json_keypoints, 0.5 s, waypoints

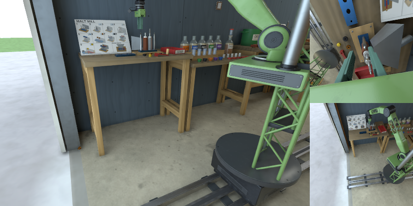R 979 135 998, 1 0 -100, 95 -31 0, 37. Base. Camera -192 1126 1018, 65 -65 -40, -70 -71 1
{"arm": {"points": [977.9, 134.7, 1117.9, 951.4, 143.9, 997.8, 1005.7, 126.1, 998.0]}, "base": [0.0, 0.0, 0.000]}

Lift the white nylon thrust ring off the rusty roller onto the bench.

{"arm": {"points": [972.1, 84.6, 1065.8, 945.3, 93.5, 945.7, 999.6, 75.7, 945.9]}}
